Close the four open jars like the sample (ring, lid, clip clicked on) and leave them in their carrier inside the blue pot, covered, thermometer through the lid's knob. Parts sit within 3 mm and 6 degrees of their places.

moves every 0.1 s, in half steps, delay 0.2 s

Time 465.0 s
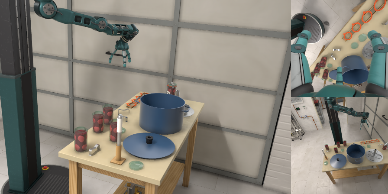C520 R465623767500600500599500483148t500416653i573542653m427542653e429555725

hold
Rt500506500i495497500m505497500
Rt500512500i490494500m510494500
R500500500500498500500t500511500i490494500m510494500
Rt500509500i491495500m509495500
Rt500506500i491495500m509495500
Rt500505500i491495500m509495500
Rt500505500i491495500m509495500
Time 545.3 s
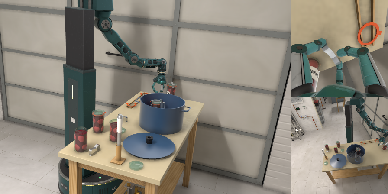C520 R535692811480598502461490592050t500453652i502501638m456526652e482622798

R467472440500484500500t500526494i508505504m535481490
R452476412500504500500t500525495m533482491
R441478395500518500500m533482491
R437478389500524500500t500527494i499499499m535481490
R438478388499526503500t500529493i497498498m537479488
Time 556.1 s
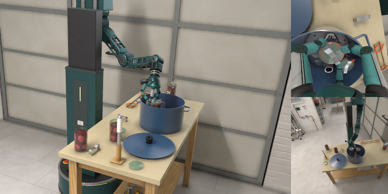C520 R515658675480598508489490599058t500453652i511507644m455526652e475609731

hold
hold
R500510500502500499500
R503524501
R503524501501500497500
R503520501
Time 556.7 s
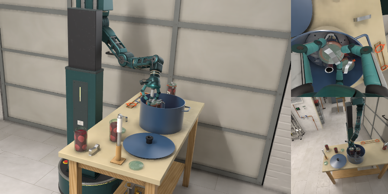C520 R515659675481598508489490599058t500453652i511507644m455526652e475609731

R500518500
R500516500
R498508501
hold
hold
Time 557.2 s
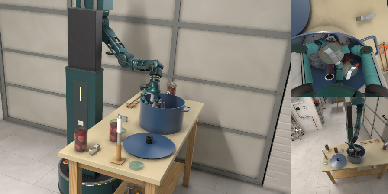C520 R515666675481598509489489599058t500453652i511507644m455526652e475610731

Rt500504499m514492498
Rt500481499m489506500
Rt500473498m485509499
Rt500471496m481511498
R500504500501500502500t500496500m494504499
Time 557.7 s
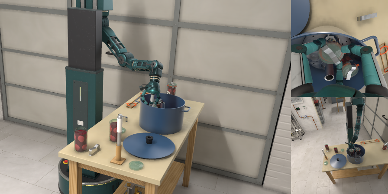C520 R515666675482598508489490599061t500448652i511507644m455526652e474610731

Rt500512501m505497500
Rt500517503m510494501
hold
Rt500505501
hold
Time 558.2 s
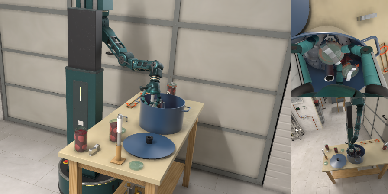C520 R515667675481598509489489599079t500435651i511507644m444532652e475609731

hold
R500476500
R500450500
R500436500
R498438501
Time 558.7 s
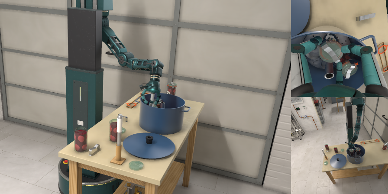C520 R515665675481598509489489599070t500442653i511507644m449529652e475609731

R498460501
hold
hold
hold
R499496522499492498500t500503500i522513508m503499500
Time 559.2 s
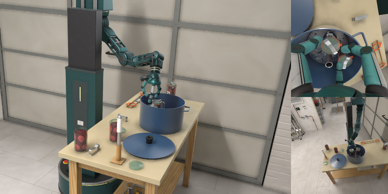C520 R515653675481598509489489599070t500442653i511507644m449529652e476608730

R499492548499484498500t500509500i529517509m507496500
R498488579499478498500t500502500i525514507m501499500
R497484604500470496500t500506499i503502500m509495499
R495488619500464496500t500502500i505503500m502499500
R495494626501462497500t500505500m504497500
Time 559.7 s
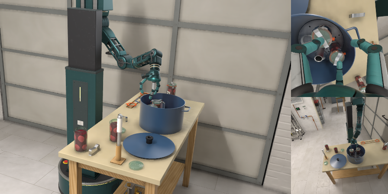C520 R515651687482598505476491597083t500447653i537521653m453527652e473616737

R496500628502462496500t500504500i500500499m505497500
R498506627502462496500t500512498i487493497m516491498
R496518625502464496500t500501500i501500500m501500500
R495532624502464496500t500499500i506503501m498501500
R496544621502464496500m494504501
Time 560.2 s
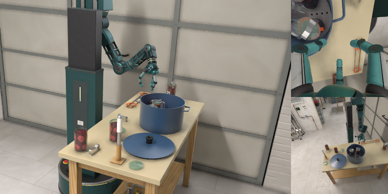C520 R514650722487599498443494582063t500458652i532518651m465520651e465631757

R497548618502464496500
R497546618505464497500
R497546618505464497500
R498548617504466495500
R498548617504466495500
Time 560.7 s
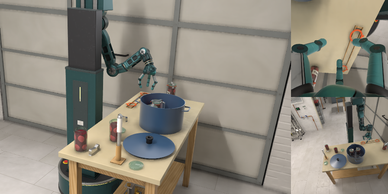C520 R513661752491599496420495560075t500454652i540523652m460523652e450640772

R497548618504466495500
R497548618504464495500
R496546616505464497500
R497546615507466496500
R498548617507466496500
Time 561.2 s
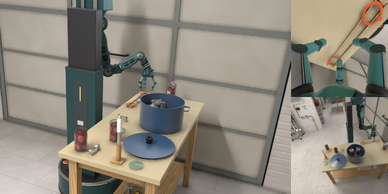C520 R512675787496600496404498526076t500454652i540523652m460523652e439643780

R499546614506466498500
R500538597506470498500
R499528574505478497500
R500516540503488498500
hold
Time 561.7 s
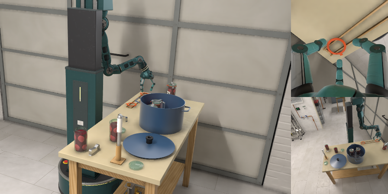C520 R511686815499600499400499498076t500454652i540523652m460523652e437643784

hold
R502500499
R500504500
R500522500
R500540500502502499500
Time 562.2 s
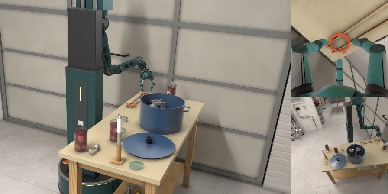C520 R511688820500600500400500493076t500454652i540523652m460523652e438643785

R499542498
R499536498
R500522500
hold
hold
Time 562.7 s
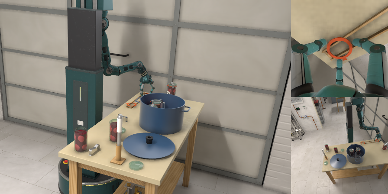C520 R511698820500600501400500494076t500454652i540523652m460523652e437643785

hold
R497498499498498501500t500505500i495497500m505497500
Rt500511500i490495500m510494500
Rt500512500i490494500m510494500
Rt500499500i499500500m501500500
hold
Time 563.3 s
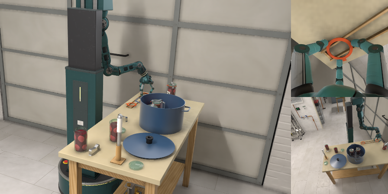C520 R511698820500600500400500493065t500460652i536521652m464521653e437643785

hold
R500498500t500502500i498499500m502499500
R500492500
R494474502
R494474502
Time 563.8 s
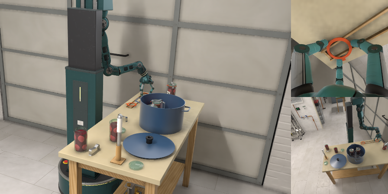C520 R511697820500600500400500493065t500459652i535520652m465520653e437643785

R496488500m502499499
hold
hold
R494474499
R483444496
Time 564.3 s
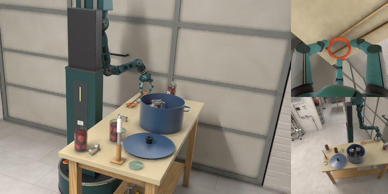C520 R510693820500600500400500493063t500460653i534520653m465520652e436643785

R457428492
R433424488
R419424485
R418426483
R432440486
